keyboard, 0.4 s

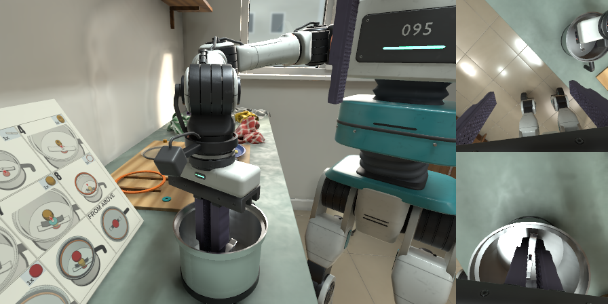R -20 290 318, 0 100 0, -82 0 58, 12. L 185 33 265, 0 100 0, -75 0 66, 128. Base. Camera 334, 0 33 94, 100 -1 0

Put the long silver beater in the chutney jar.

R> f9 x3
